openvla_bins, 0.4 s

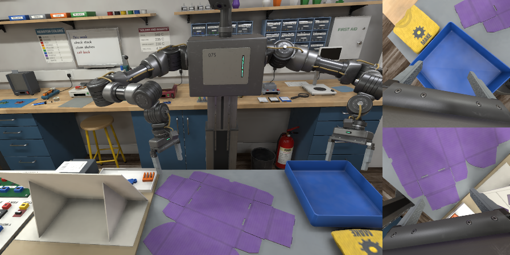R -84 144 854, 21 94 27, -60 34 -73, 110. L 560 126 786, -21 98 3, -46 -13 88, 110. Base. Camera 673, -5 -88 -47

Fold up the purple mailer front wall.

178 167 137 143 104 121 255 70 140 119 142 171 137 255 128 128 128
